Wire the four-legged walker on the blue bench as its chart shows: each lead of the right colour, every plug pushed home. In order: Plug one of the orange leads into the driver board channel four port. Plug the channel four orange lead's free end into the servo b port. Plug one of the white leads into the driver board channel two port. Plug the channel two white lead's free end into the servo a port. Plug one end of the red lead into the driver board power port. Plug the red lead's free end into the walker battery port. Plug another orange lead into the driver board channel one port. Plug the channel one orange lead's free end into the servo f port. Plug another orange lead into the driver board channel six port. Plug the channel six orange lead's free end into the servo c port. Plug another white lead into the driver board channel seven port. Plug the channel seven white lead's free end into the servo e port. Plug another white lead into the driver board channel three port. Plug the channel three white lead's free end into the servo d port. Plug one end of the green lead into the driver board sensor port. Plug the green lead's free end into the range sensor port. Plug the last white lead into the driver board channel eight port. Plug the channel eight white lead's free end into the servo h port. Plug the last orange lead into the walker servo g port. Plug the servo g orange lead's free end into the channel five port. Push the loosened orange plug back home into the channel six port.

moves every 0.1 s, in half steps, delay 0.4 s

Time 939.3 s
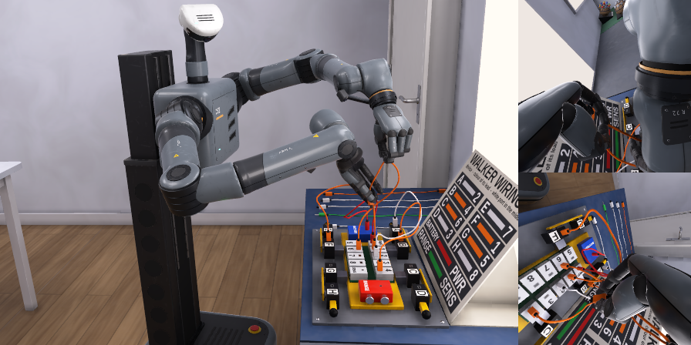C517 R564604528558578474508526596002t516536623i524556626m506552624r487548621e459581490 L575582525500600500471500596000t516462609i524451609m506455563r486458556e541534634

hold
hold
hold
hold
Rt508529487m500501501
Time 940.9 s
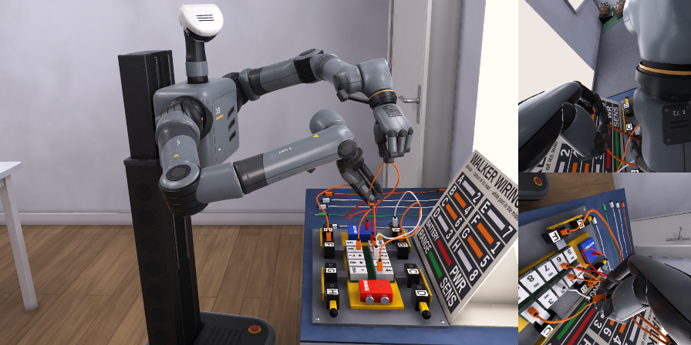C517 R564604528558578474508526596002t516536623i524556626m506552624r487548621e459581490 L575582525500600500471500596000t516462609i524451609m506455563r486458556e541534634

hold
hold
hold
hold
hold
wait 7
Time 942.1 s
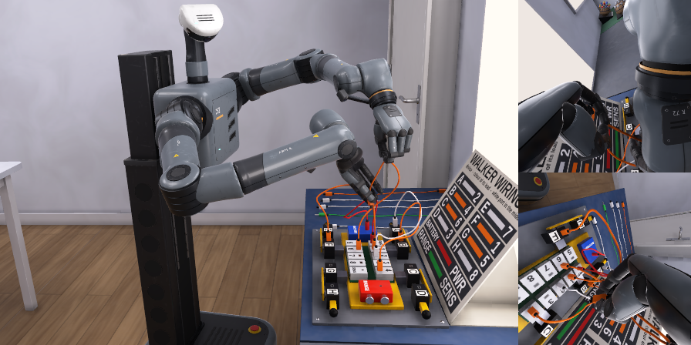C517 R564604528558578474508526596002t516536623i524556626m506552624r487548621e459581490 L575582525500600500471500596000t516462609i524451609m506455563r486458556e541534634

hold
hold
hold
Rm500500501
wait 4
Rm500499499
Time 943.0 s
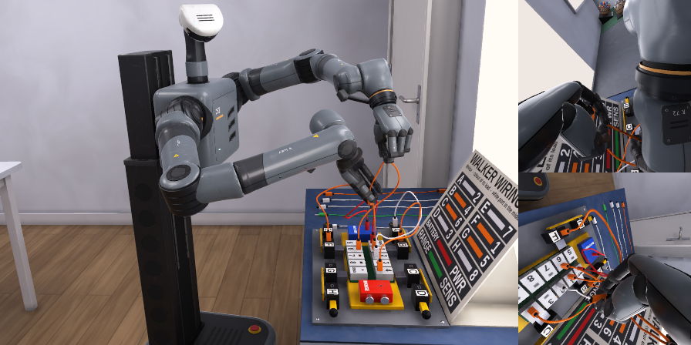C517 R564604528558578474508526596002t516536623i524556626m506553625r487548621e459581490 L575582525500600500471500596000t516462609i524451609m506455563r486458556e541534634

hold
Lt503487493
hold
hold
hold
hold
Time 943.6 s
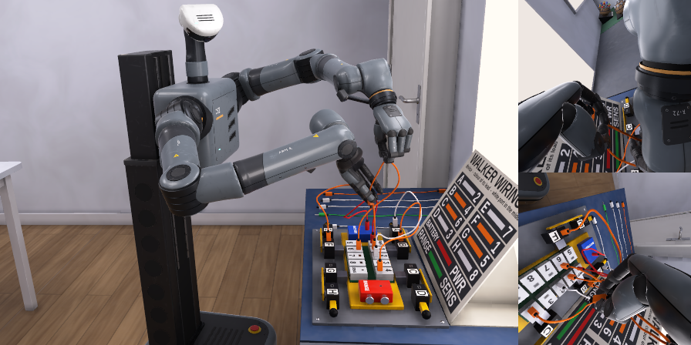C517 R564604528558578474508526596002t516536623i524556626m506553625r487548621e459581490 L575582525500600500471500596000t516462609i524451609m506455563r486458556e541534634

hold
hold
hold
hold
hold
hold
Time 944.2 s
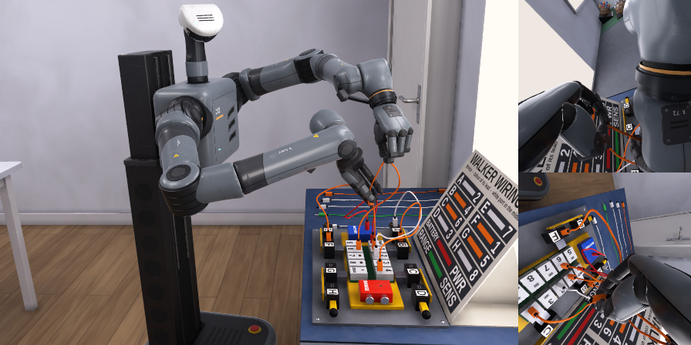C517 R564604528558578474508526596002t516535623i524556626m506553625r487548621e459581490 L575582525500600500471500596000t516462609i524451609m506455563r486458556e541534634

hold
hold
hold
hold
hold
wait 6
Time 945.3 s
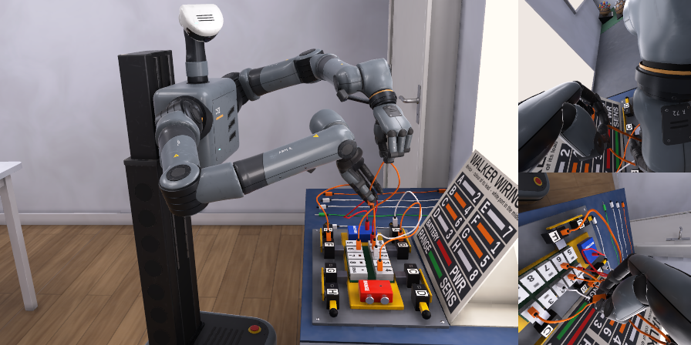C517 R564604528558578474508526596002t516535623i524556626m506553625r487548621e459581490 L575582525500600500471500596000t516461609i524451609m506455563r486458556e541534634

hold
hold
hold
Li499511492
hold
hold
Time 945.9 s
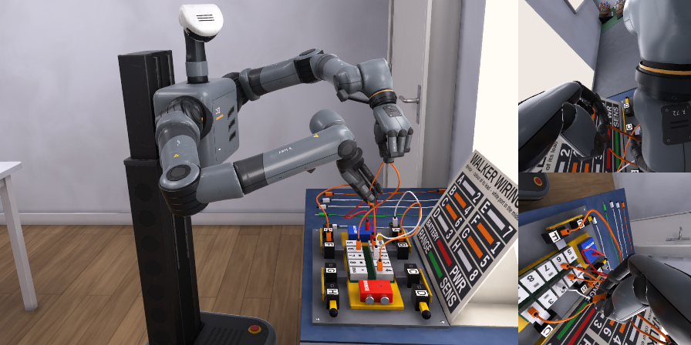C517 R564604528558578474508526596002t516535623i524556626m506553625r487548621e459581490 L575582525500600500471500596000t515461609i524451609m506455563r486458556e541534634

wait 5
Lt504487493
hold
hold
hold
hold
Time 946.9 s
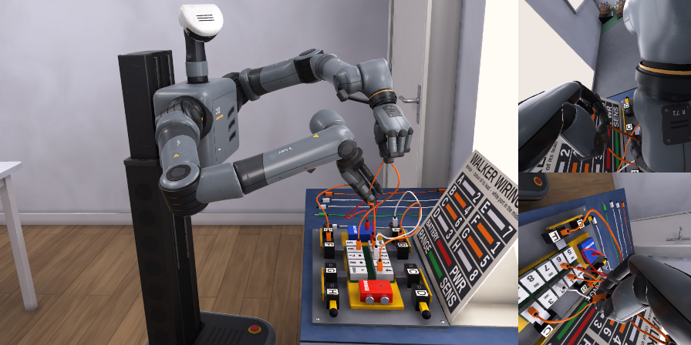C517 R564604528558578474508526596002t516535623i524556626m506553625r487548621e459581490 L575582525500600500471500596000t515461609i524452609m506455563r486458556e541534634

hold
hold
hold
hold
hold
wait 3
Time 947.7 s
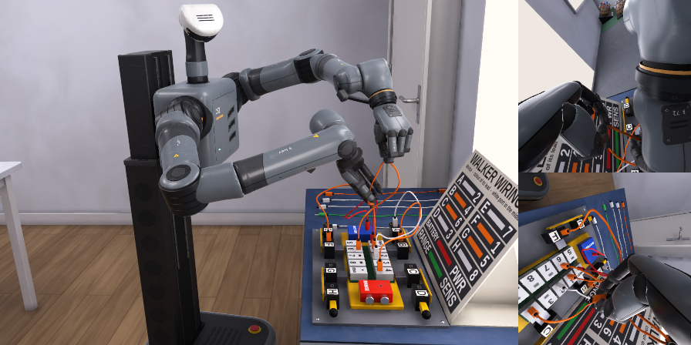C517 R564604528558578474508526596002t516535623i524556626m506553625r487548621e459581490 L575582525500600500471500596000t515461609i524451609m506455563r486458556e541534634

hold
hold
hold
Rt509528488
hold
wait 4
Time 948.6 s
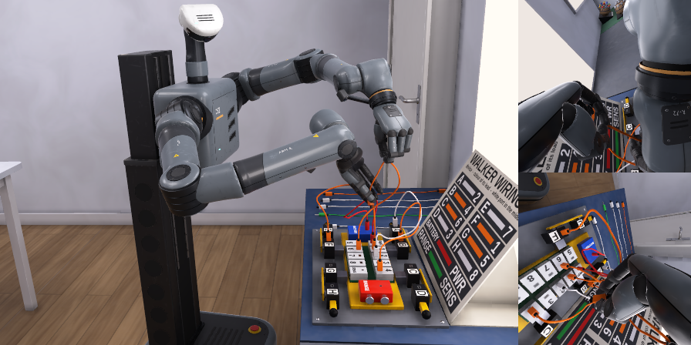C517 R564604528558578474508526596002t516535623i524556626m506553625r487548621e459581490 L575582525500600500471500596000t515461609i524451609m506455563r486458556e541534634

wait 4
Lt504488493i499509493r500500501
Lt503495495i500502496m500501504r500501504
Lt502504498i501491499m500499507r500502508
Lt502509499i501486500m500501510r500500507
Lt502510500i501486501m500501508r500500506
Li501491501r500501504
Lt500502500i500498500
Li500501500
hold
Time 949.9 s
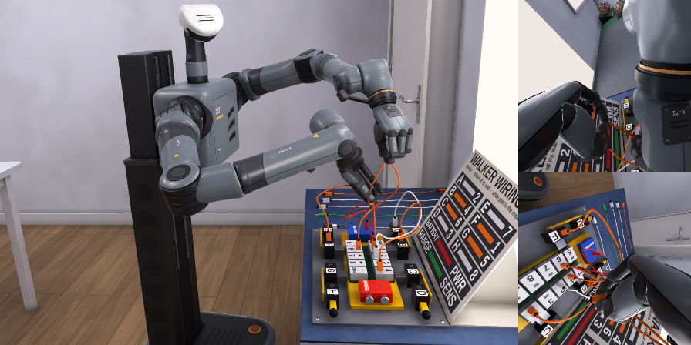C517 R564604528558578474508526596002t517535623i524556626m506552625r487548621e459581490 L575582525501600500471500596000t517464607i525443608m506455570r487459563e541534634

hold
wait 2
R506500494502502500500 L500498510
R521500479508504500500 L499490532500504500500
R537502463512506500500t507528488 L500482558500508502500
R550504450516508499500e529524515 L503478578500510502500
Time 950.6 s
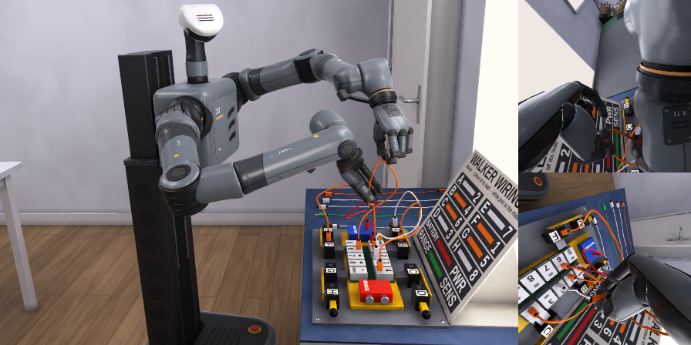C517 R564604528558578474508526596002t517535623i524556626m506552625r487548621e459581490 L575581525500600500471500596007t517470607i525437609m506457575r487460567e541534634

R556506444518510497500 L503476590500510500500
R560510438520512497500 L502472596500512500500e511484592
R556520440524514497500 L500472600502512502500e503486592
R542542454526516497500 L502476602502512502500e499494592
R529562469528516497500 L502480602502514502500e493500590
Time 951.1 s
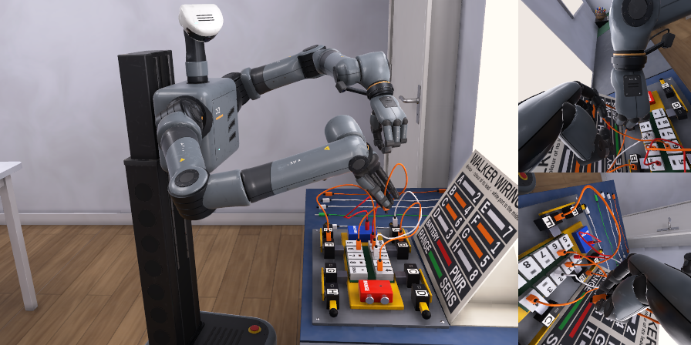C517 R573605519557580480513515598002t516535623i524556626m506553625r487548621e463584492 L575578539500600500476500597007t517470607i525437609m506457575r487460567e545532646

R515578485528516497500 L502484604502514502500e489504586
R504582498524514497500 L502490604502512502500e483508587
R498574504518510497500 L502494606502512500500e479510585
R498558512512508500500t505533485i498476490m500492495 L502500606502514502500e475510579
R499540518506504500500 L502508606502514502500e469510577
